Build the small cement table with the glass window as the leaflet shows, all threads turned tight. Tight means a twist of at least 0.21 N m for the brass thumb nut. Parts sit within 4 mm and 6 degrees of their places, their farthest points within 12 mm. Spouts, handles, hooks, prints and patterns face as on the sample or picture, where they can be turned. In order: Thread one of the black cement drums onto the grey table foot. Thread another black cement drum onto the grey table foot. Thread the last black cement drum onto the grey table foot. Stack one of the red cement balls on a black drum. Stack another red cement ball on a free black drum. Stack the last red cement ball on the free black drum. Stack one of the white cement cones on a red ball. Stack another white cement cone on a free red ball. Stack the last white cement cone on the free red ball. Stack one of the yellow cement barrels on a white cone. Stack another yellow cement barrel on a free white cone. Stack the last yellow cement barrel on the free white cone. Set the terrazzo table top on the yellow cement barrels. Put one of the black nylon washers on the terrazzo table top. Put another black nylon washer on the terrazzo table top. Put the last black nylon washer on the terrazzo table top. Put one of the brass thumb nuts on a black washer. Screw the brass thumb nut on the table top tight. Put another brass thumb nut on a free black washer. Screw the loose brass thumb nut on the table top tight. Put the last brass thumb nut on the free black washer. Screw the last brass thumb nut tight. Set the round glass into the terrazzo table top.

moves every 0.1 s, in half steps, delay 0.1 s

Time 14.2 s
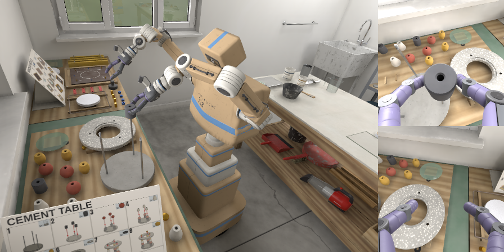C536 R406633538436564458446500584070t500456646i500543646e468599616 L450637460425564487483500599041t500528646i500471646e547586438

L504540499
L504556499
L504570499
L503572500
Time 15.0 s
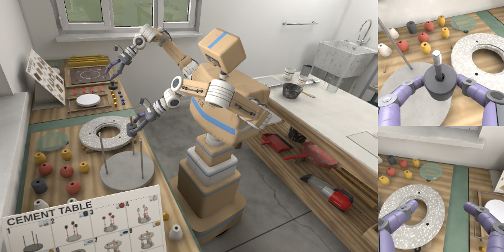C536 R406633538436564458446500584070t500456646i500543646e468599616 L450665460424564487483500599041t500528646i500471646e539598433

L504574499e474540502
L504574499
L503572500
L504572499
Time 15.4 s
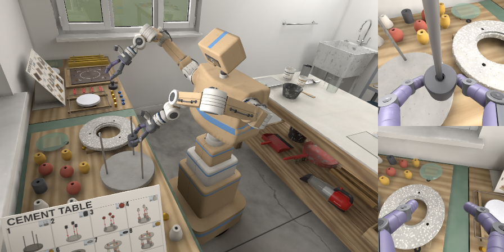C536 R406633538436564458446500584070t500456646i500543646e468599616 L450682460425564487484500599041t500528646i500471646e534607433

L504560499
L503548500
L504534499
L504520499
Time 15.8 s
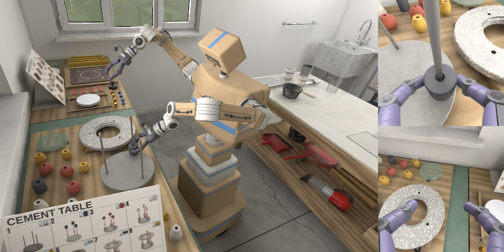C536 R406633538436564458446500584070t500456646i500543646e468599616 L450693460424564487484500599041t500528646i500471646e531615433

hold
L502498499
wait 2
L503498500t500484495i500526491
Lt500494499i500509498
Lt500501500i500499500
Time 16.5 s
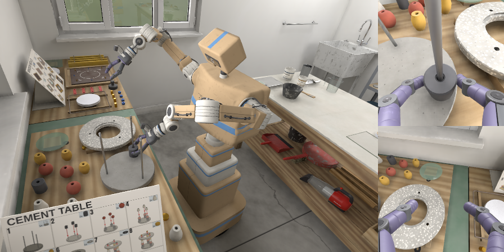C536 R406633538436564458446500584070t500456646i500543646e468599616 L450694460424564487484500599044t500529646i500469646e531616433

Lt500503500i500497500
Lt500505500i500496500
Lt500509500i500492500
Li500494500
Li500496500
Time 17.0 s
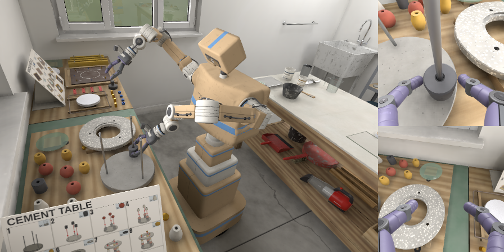C536 R406633538436564458446500584070t500456646i500543646e468599616 L450695460425564487484500599059t500537646i500463646e531616433

Lt500501500i500499500
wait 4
L503496500
hold
hold
hold
R496498508500502500500t500503500i500496500 L507484500
R486498521500506500500t500508499i500488499 L513468498500498500500
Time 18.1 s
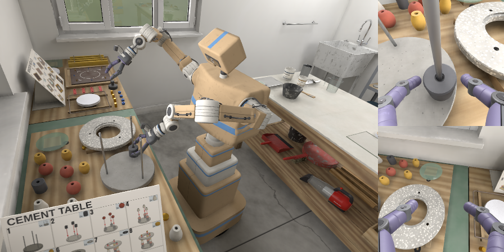C536 R406633538436564458446500584070t500456646i500543646e468599616 L450694460425564487484500599060t500538646i500462646e531615433

R469500538498514501500t500503500i500495500 L526446491500496500500
R451502551500522503500i500501500 L537430483500494500500
R435504561500526503500 L549422466500492500500
R427506566500530503500 L556422448500490500500e551438472
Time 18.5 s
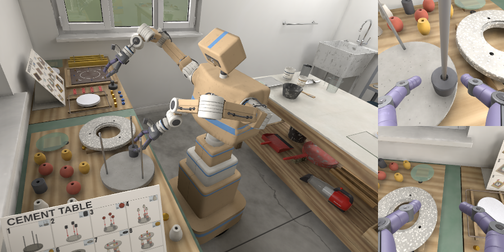C536 R395634549430564467458500591062t500460646i500539646e467601617 L457680456425564484480500598060t500538646i500462646e537605430

R425508570498530504500 L561430435499488498500
R429504572501530504500 L562440426500486497500
R442500583501530502500 L562446419500486497500
R457494589500530500500e502494499 L561450415499488498500
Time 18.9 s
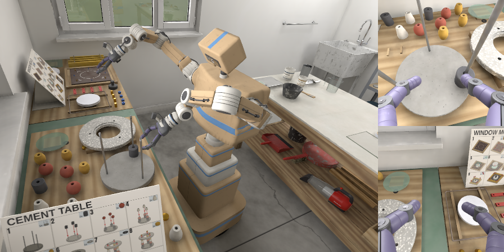C536 R381636563425563481476500597063t500460646i500540646e465604617 L468669443427565479472500596060t500538646i500462646e551595420

R480488590502528499500e506494505 L560450416500488500500
R498482581502524499500 L558450414500488500500
R507484560502516499500 L556448414500488497500
R507488540 L553446413499488498500
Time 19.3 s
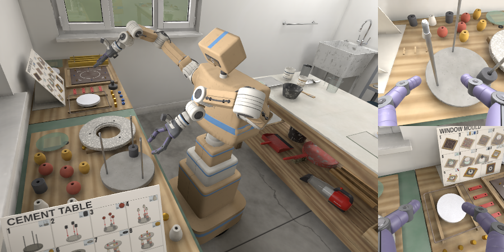C536 R376634581423564495494501600063t500460646i500540646e467603620 L480659425429565473464500593060t500538646i500462646e569592410

R505492516500504500500 L552448416500488500500e580498470
L553446413500488500500e581502475
L553448413500488500500e574508480
L552450412498488501500
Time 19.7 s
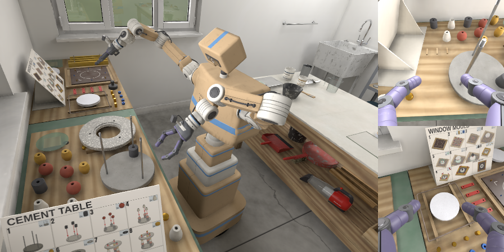C536 R377633585423564497496501600063t500460646i500540646e468603620 L491648407431565467457500590060t500538646i500462646e587593404

R504496499 L550452413498488501500
L550454413498488501500
L546458418500490500500
L542462426500492500500
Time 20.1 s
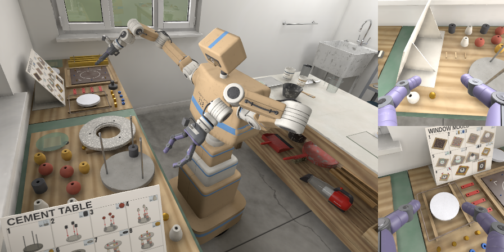C536 R377633585423564497496500600063t500460646i500540646e468603620 L502637386434564461449500586060t500538646i500462646e600597400

L532472446
L521482467
L511490484
hold
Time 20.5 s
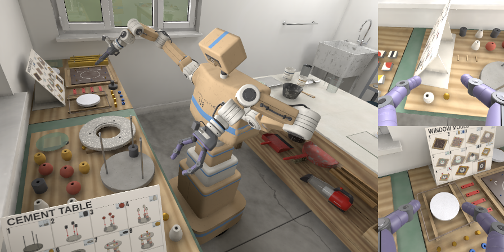C536 R377633584423564497496500600063t500460646i500540646e468603620 L507633378435564460448500585060t500538646i500462646e604599400

hold
hold
hold
hold
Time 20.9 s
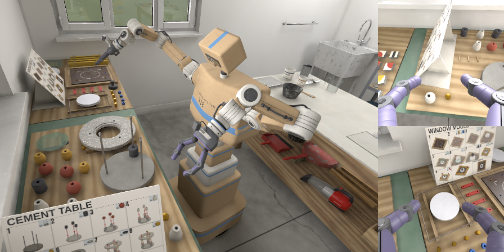C536 R377633584423564497496500600063t500460646i500540646e468603620 L507633378435564460448500585060t500538646i500462646e604599400

L501498502
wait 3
B500499502
B499497508
B498493516
B497490525
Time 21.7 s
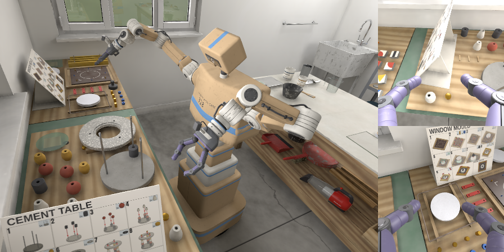C536 R375633581424564495494500600063t500460646i500540646e465603619 L510633378436564459446500584060t500538646i500462646e606599402

B497486533
B496482542
B496479549
B495477557
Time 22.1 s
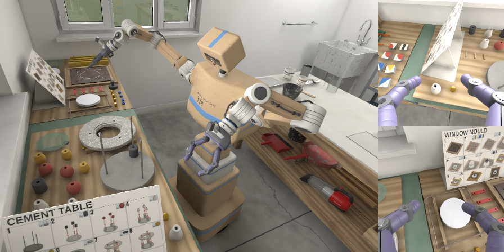C536 R367633565425564486482500598063t500460646i500540646e452603614 L525633379441564451436500577060t500538646i500462646e618599415

B495475563
B494472569
B494469574
B493468576
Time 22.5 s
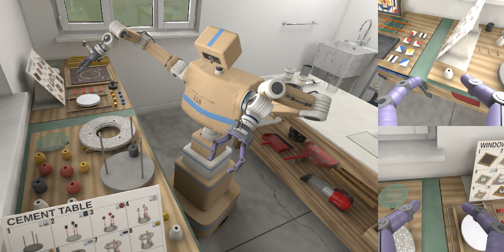C536 R359633537429564472463500593063t500460646i500540646e432603601 L550633386452564441422500563060t500538646i500462646e634599438

B493466581
B493465584
B494464585
B494464586
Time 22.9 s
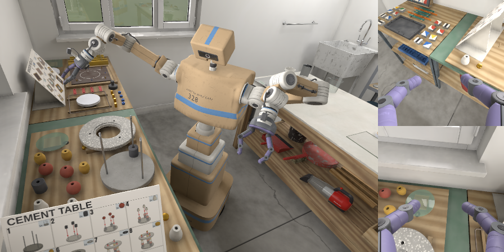C536 R356633501438564455442500581063t500460646i500540646e412603580 L578633400467564431409500542060t500538646i500462646e647599471

B493465585
B493466582
L502498503 B493466581
B494468576
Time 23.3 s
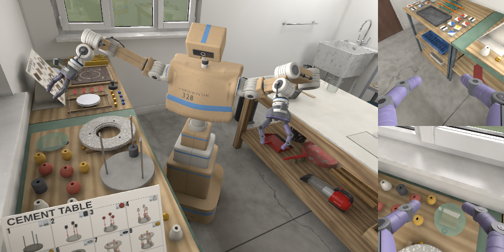C536 R361633468449564443426500567063t500460646i500540646e397603555 L600633418483564425402500522060t500538646i500462646e652599507

B494470571
B495472566
B495475562
B495477555
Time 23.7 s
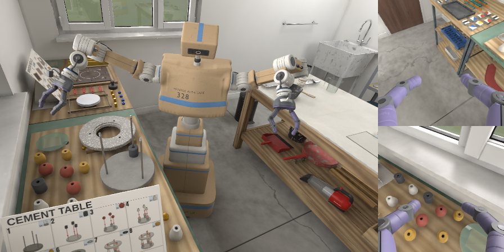C536 R374633436463564433412500548063t500460646i500540646e390603532 L617633441501564423400500499060t500538646i500462646e649599536

B495481547
B496484539
B497487531
B498490522
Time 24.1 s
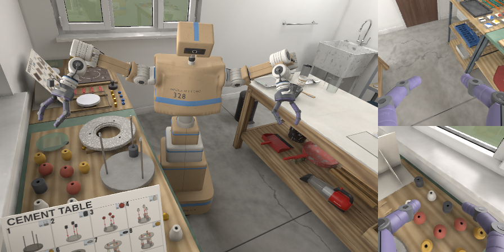C536 R383633422471564429408500538063t500460646i500540646e388603518 L624633454509564424401500488060t500538646i500462646e645599553

B499494514
hold
hold
hold
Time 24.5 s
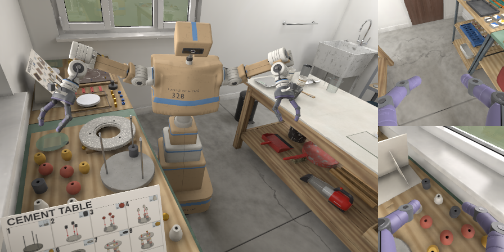C536 R385633418474564428406500535063t500460646i500540646e387603515 L626633458512564424401500485060t500538646i500462646e643599556

hold
hold
R497508500
R493524498
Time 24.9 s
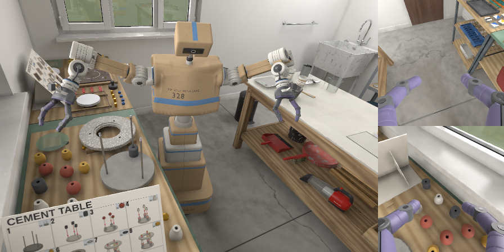C536 R385635418474564428406500535063t500460646i500540646e387604515 L626633458512564424401500485060t500538646i500462646e643599556

R487550490498502501500
R481570484498506501500e486544488
R474588482498508501500
R470596483497510500500
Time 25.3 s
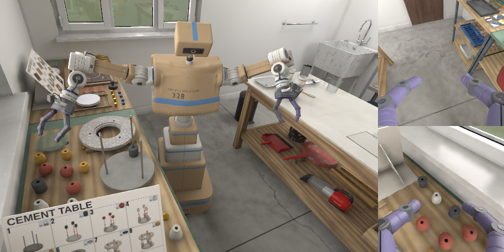C536 R381648414470564429408500538063t500460646i500540646e384612514 L626633458512564424401500485060t500538646i500462646e643599556

R466598488497510500500
R461596494500508500500
R450592500503506500500
R442584503e485552504
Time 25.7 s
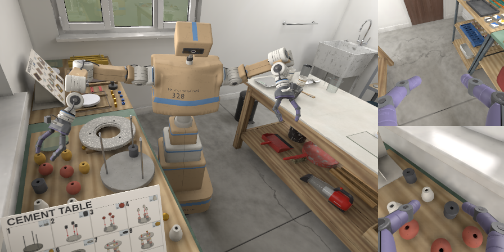C536 R373669412466564431410500544064t500460646i500540646e382621513 L626633458512564424401500485060t500538646i500462646e643599556

R447582499500502500500
R456576495499504498500
R476552491
R490532493498502501500
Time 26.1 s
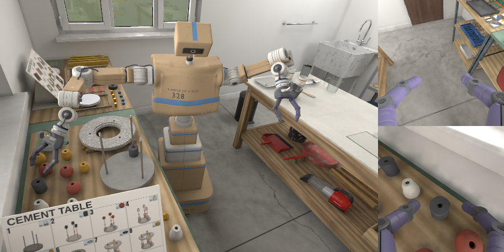C536 R363686410465565432411500546064t500460646i500540646e381628512 L626633458512564424401500485060t500538646i500462646e643599556

R498512497
hold
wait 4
R503494500
hold
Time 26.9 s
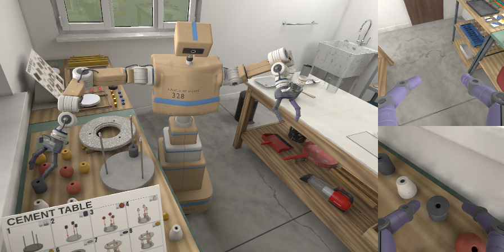C536 R363687410464564432412500547064t500460646i500540646e381629511 L626633458512564424401500485060t500538646i500462646e643599556

hold
hold
R501506502
R500518497
R500530493
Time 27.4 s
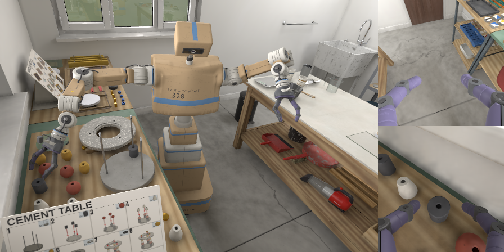C536 R363688409464564432412500547064t500460646i500540646e382629511 L626633458512564424401500485060t500538646i500462646e643599556

R498538491
R498542491
R498538491
R497528492
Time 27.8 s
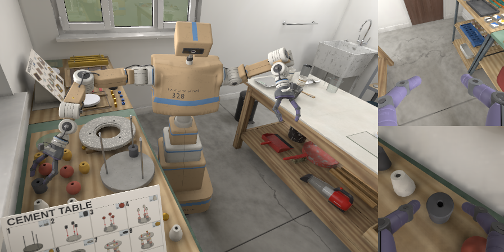C536 R362697407464564432412500547064t500460646i500540646e384632507 L626633458512564424401500485060t500538646i500462646e643599556

R496520495
R500508500
hold
hold
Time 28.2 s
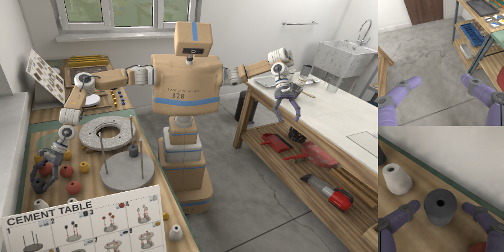C536 R362701406464564432412500547064t500460646i500540646e385633505 L626633458512564424401500485060t500538646i500462646e643599556

R500496503
Rt500505500i500495501
hold
Rt500505500
Rt500505500i500495500
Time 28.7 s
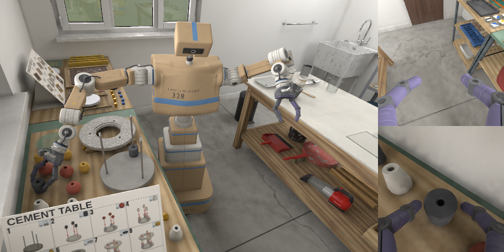C536 R362701406464564432412500547056t500464646i500536647e385633505 L626633458512564424401500485060t500538646i500462646e643599556

Rt500505500i500495500
Rt500505500i500495500
Rt500505500i500495500
Rt500500499i500494500
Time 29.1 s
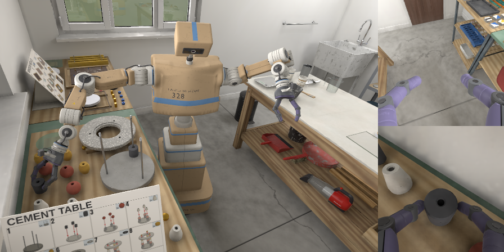C536 R362701406464564432412500547046t500469646i500531647e385633505 L626633458512564424401500485060t500538646i500462646e643599556

Rt500501500i500499500
Rt500509498i500487497
Rt500519495i500476492
Rt500525492i500468487
Rt500523492
Rt500523492i500467487
hold
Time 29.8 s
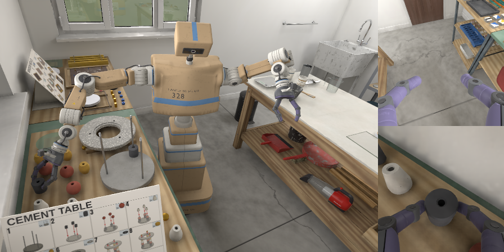C536 R362701406464564432412500547041t500471646i500529646e385633505 L626633458512564424401500485060t500538646i500462646e643599556

hold
R505484504500498500500
R509468506500496500500
R520446510500494500500
R534426512500490500500
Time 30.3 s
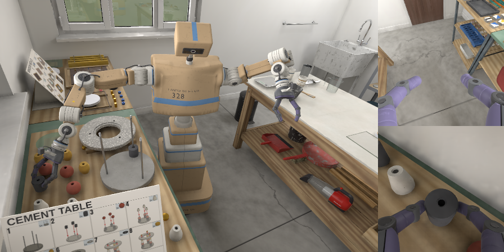C536 R365694407467564431410500543041t500471646i500529646e383631508 L625633458512564424401500485060t500538646i500462646e643599556

R546412515500488500500
R555408517500486500500
R560404517500484500500
R560404517500482500500
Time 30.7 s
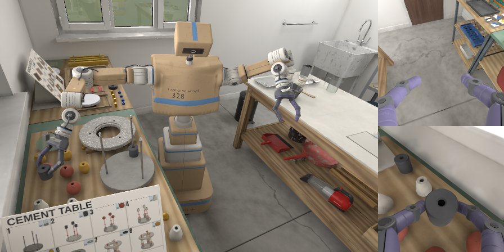C536 R376675410474564428406500533041t500471646i500529646e380627513 L626633458512564424401500485060t500538646i500462646e643599556

R560406517500482500500
R563406521500482500500
R567406523500484500500
R565410524500486500500
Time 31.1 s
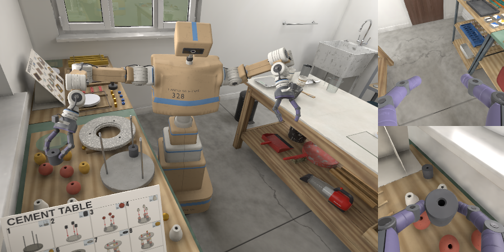C536 R389657414483564425402500522041t500471646i500529646e380622515 L626633458512564424401500485060t500538646i500462646e643599556

R568410524500486500500
R569410526502486499500
R567414527502488499500e522446493
R569414529500490500500e527432500
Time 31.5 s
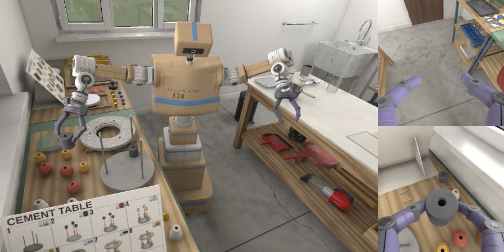C536 R403640419490564424401500513041t500471646i500529646e383613514 L626633458512564424401500485060t500538646i500462646e643599556

R563420528500492500500e528434501
R553430525500494500500e529446499
R539450519e523462498
R526468511e517472500
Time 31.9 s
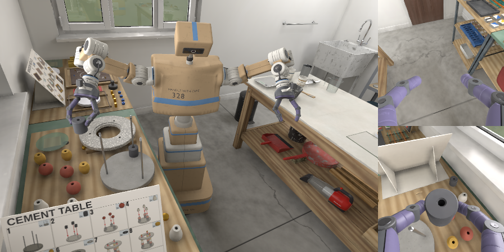C536 R413628423493564423400500509041t500471646i500529646e388602515 L626633458512564424401500485060t500538646i500462646e643599556

R512484506
R504492505
hold
R500496503500498500500
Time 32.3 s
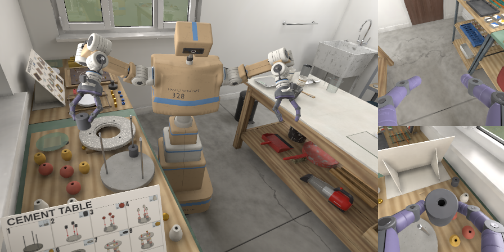C536 R414626423493564424400500509041t500471646i500529646e389600515 L626633458512564424401500485060t500538646i500462646e643599556

hold
hold
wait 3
R500498503
hold
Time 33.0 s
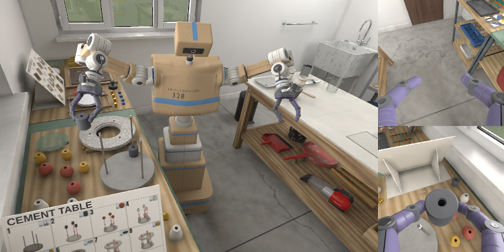C536 R414626423494564424400500508041t500471646i500529646e389600515 L626633458512564424401500485060t500538646i500462646e643599556

hold
hold
R513496508
R526498511
R545500517
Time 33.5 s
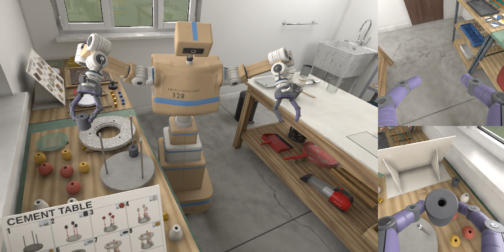C536 R416626424494564423400500508041t500471646i500529646e390600515 L626633458512564424401500485060t500538646i500462646e643599556

R554506519e520474497
R546516518e517478500
R527524513
R512528506
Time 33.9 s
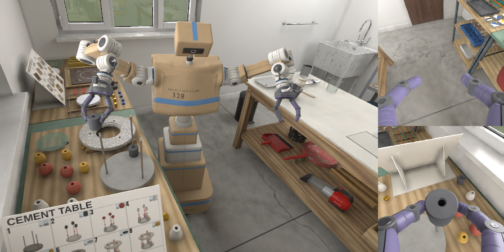C536 R425629427493564423400500509041t500471646i500529646e392597515 L626633458512564424401500485060t500538646i500462646e643599556

R502526503
R500522503
R500520503
R500520503
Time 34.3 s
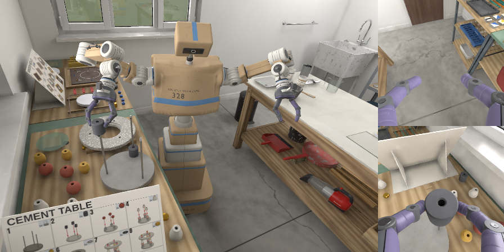C536 R426635427493564424400500508041t500471646i500529646e391599514 L626633458512564424401500485060t500538646i500462646e643599556

R501526504
R501542504
R500558503
R500568503
